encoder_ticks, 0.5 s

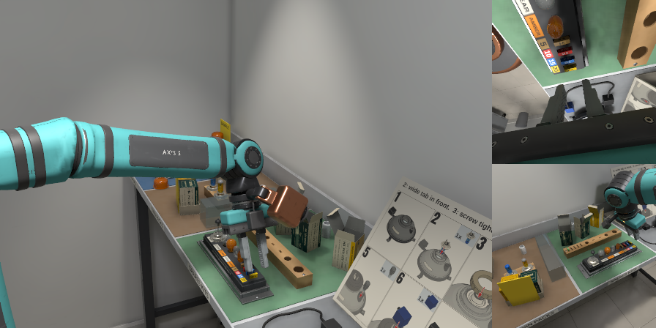R joints -26 -8 114 -24 82 110, 532 130 75, 8 -41 -91, 98 20 0, 26. Camera 287 -698 636, 24 90 -36, 97 -25 2
1751,1958,3342,1770,2978,3298,26

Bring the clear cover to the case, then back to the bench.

1706,1944,3303,1764,2997,3209,66
